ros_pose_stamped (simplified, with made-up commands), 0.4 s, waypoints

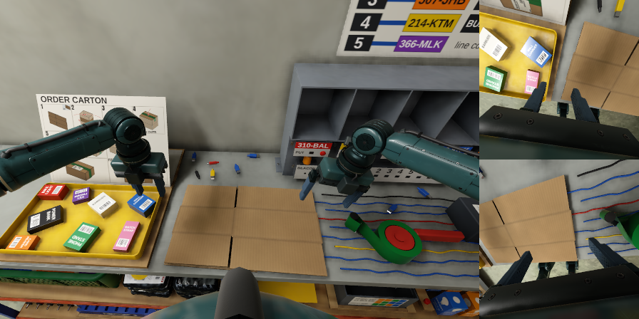R 480 -222 158, 1 20 -98, -6 -98 -20, 110. L 502 233 163, -1 0 -100, -7 -100 0, 49. Base. Head 0 44. Camera 111 0 656, 72 0 -70, 0 -100 0
right_pose: {position: {x: 0.4801, y: -0.2219, z: 0.1577}, orientation: {x: -0.994, y: 0.031, z: -0.001, w: 0.101}}
right_gripper: {position: 0.1100}
left_pose: {position: {x: 0.5024, y: 0.2332, z: 0.1631}, orientation: {x: 0.999, y: -0.034, z: -0.003, w: 0.000}}
left_gripper: {position: 0.0488}
base: {forward: 0.0000, left: 0.0000, turn_left: 0.000}
head: {pan: -0.001, tilt: 0.769}

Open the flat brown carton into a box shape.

right_pose: {position: {x: 0.4861, y: -0.2057, z: 0.1033}, orientation: {x: -0.992, y: 0.038, z: -0.001, w: 0.118}}
left_pose: {position: {x: 0.5223, y: 0.2093, z: 0.1110}, orientation: {x: 0.999, y: -0.046, z: 0.001, w: 0.000}}
left_gripper: {position: 0.0003}
base: {forward: 0.0001, left: -0.0001, turn_left: 0.000}
